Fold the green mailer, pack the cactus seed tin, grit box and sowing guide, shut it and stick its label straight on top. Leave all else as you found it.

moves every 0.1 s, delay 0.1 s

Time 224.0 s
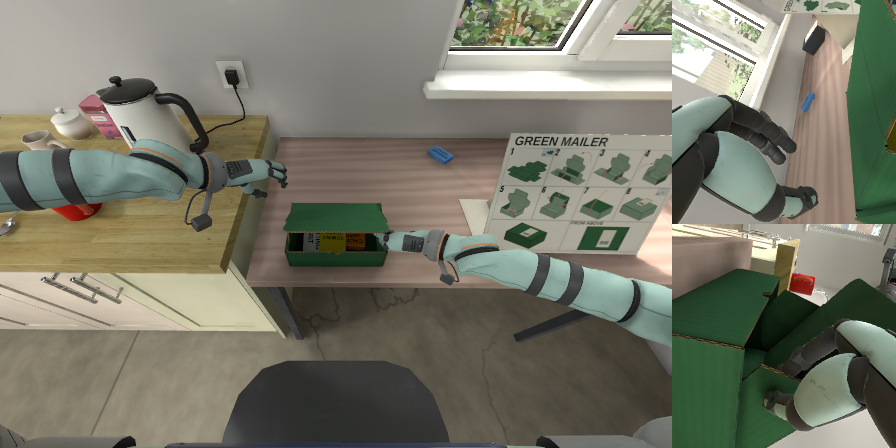C553 R530616332471555578405476481000t512534603i517543605m504548603e623577263 L471588340519591536416534458034t512483604i518437605m504438605e382536279 E500548

L544495493490486499500t500502500i500498500m500498500
L545496492490486499500t500507500i500493500m500494500
L544497491490487499500t501502500i500498500m500498500
L543502490490487499500t501507500i500494500m500494500
Rt502509497i499487494m500499499 L540507489491488500500t500507500i500493500m500493500
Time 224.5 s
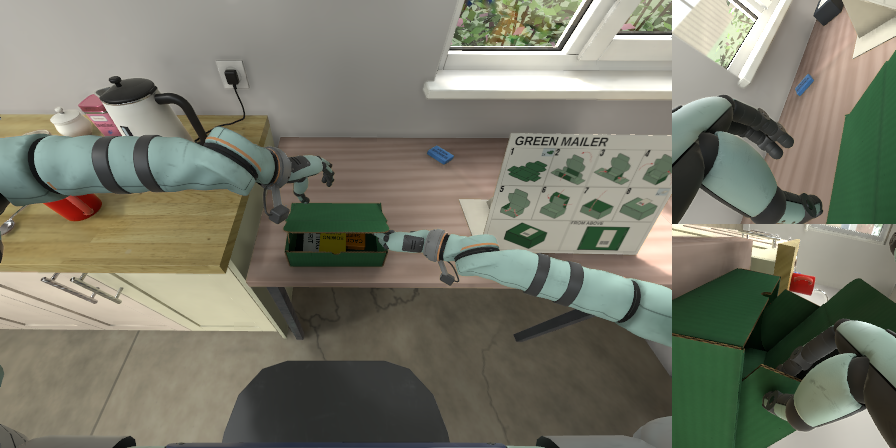C553 R530616332471555578405476481000t512534603i517543605m504548604e623577263 L494586336513597521430524432046t512490604i518431605m503431605e400542296 E500548

Rt501503499i500495498m500500499 L527513489495493500500i500494500
Rt500499500i499500500m500501500 L513516490
Rt500499500i499501500m500502501 L504511493
Rt500498500i499501499m500502500
Rt500497500i500502499m500503500
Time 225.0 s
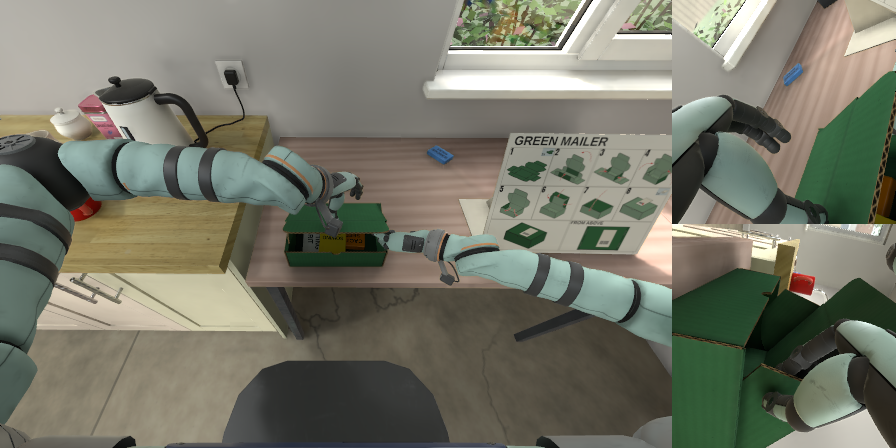C553 R530616332471555578405476481002t512533603i518546605m504549604e623577263 L507593331511598514439517423059t512496604i518425606m503425605e413547304 E500548

Rt500493501i500507500m500506501
Rt500488501i500515500m500509501
Ri500512500m500507501
Rt501493501
R498498499i500502501
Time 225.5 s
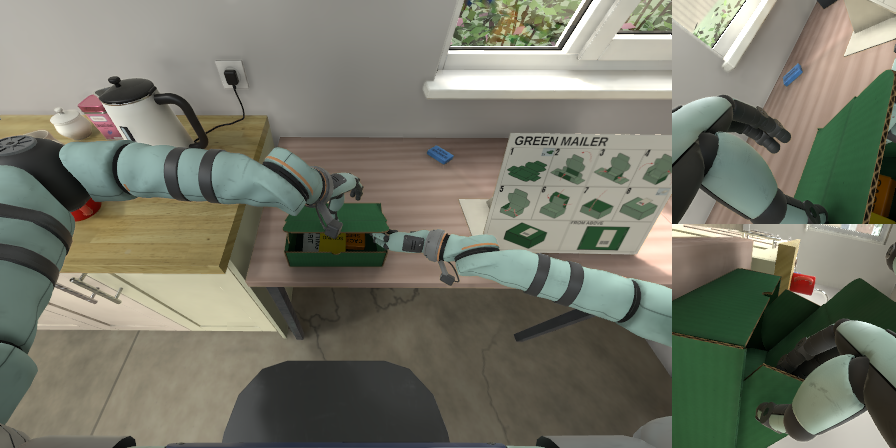C553 R530616332471555578405476481020t512524604i517556605m504557605e623577263 L507593331511598514438518423059t512496604i518425606m503425605e413547303 E500548

Lt501501500
R499498499t500499500
Ri500499500
hold
R500498493499500500500
R500497483496500501500
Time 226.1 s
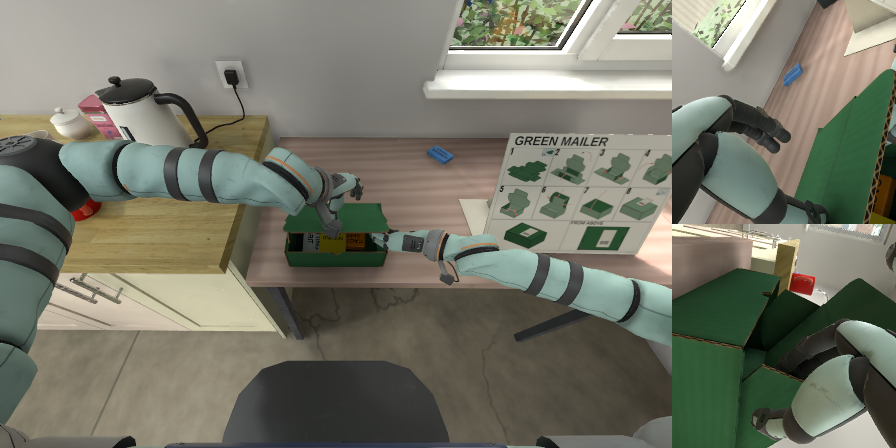C553 R530616331471555578405476481028t513519604i517560606m504559605e623577263 L507593331511598514438518423060t513497604i518425606m503425605e413547303 E500548

R505495477492501503500
R515492476487501504500
R523491482484501505500
R528490492483501505500
R528490504483501503500t500498500i500502499m500502500 L499503499500499500500
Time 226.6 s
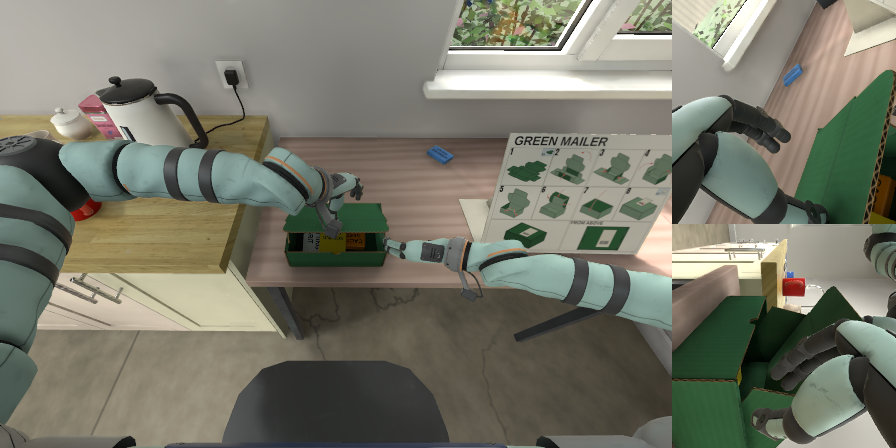C553 R537614321467568565407466489028t513519604i517560606m504559605e629566259 L507593331511598514438518423059t513497604i518425606m503425605e413547304 E500548

R524490514482501501500 L498508498500496500500
R516490522482500498500t500495500i500505500m500505500 L498515497500494499500
R508491529483500495500 L497521495501492499500
R502492532483499493500t500495500i500505500m500505500 L497524494501490499500
R500492534483499492500t500496500i500504500m500504500 L497525494502490499500t500501501e507521499
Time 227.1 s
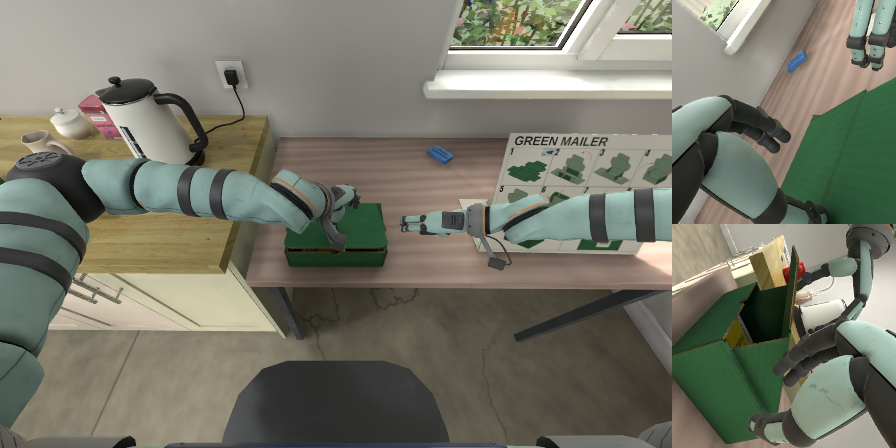C553 R546610331469586540406466501037t513515604i518564605m504564605e622533275 L506601330510598515447518417060t513497604i518425606m503424605e414553303 E500548

R499492535484500491500t500495500i500504500m500505500 L497526495502490499500
R497492534484500491500t500495500i500504500m500505500e452480534 L496526497501489500500
R486494530486499491500t500496500i500504500e456494530 L497522498501490500500
R471496525489499492500t500497500m500503500e456500527 L498517499501493500500t500499500
R459498519492500492500i500502500e459506524 L498511499501496499500t500498500
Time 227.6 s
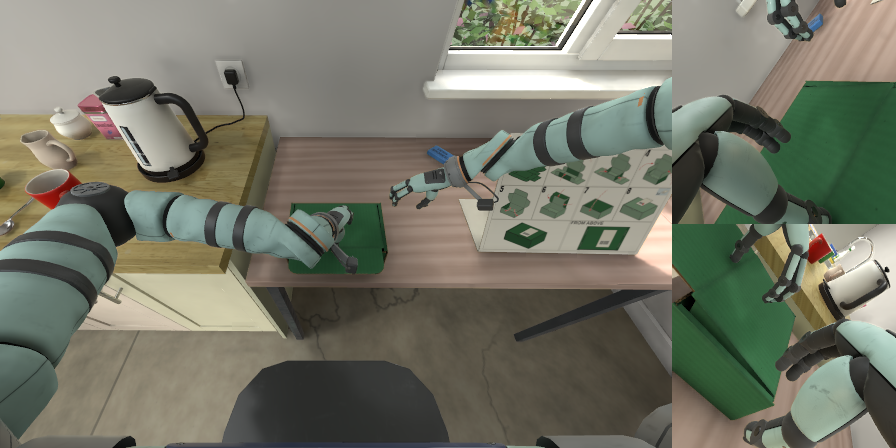C553 R543608348483598513402482506050t512508604i518570605m504571605e598519295 L505615329507598518464520409062t513499605i518425606m503424605e418565302 E500548

R451500513494501493500e463509519 L499504499501498499500
R448501510496501494500e459508517 Lt500497499
R448501508497500494500e453506516
R449503507498500495500e453511513
R451509505498500496500e455518511
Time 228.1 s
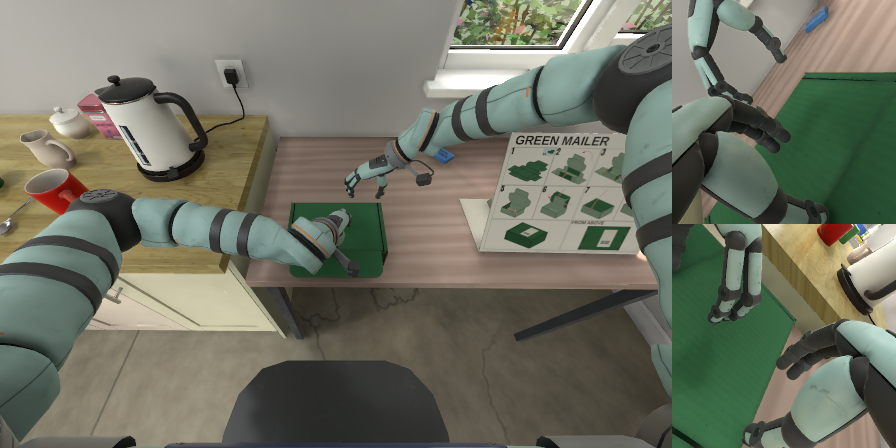C553 R517609355496600502400496507052t512507604i518572605m504572605e575521305 L505616329507598519466521408059t513496604i518425606m503424605e419567301 E500548

R460514502498500497500 Lt500501500
R474518498
R487514497
R496507497
hold
